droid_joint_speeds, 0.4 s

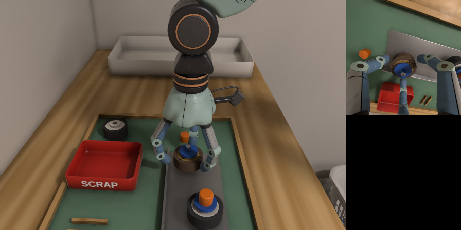R joints -7 20 107 -2 43 -76, 441 59 55, -1 0 -100, 9 100 0, 69, tips 0 -43 147, 37 21 147, -37 21 146. Torso joints 211. Base. Camera 389 488 422, 16 -83 -54, -98 -19 1

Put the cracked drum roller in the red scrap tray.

[0.00, 0.00, 0.00, 0.00, 0.00, 0.00, 0.63, 0.000, 0.019, 0.000, -0.015, -0.009, 0.000, 0.012, -0.006, 0.000, 0.000, 0.000, 0.000, 0.000]
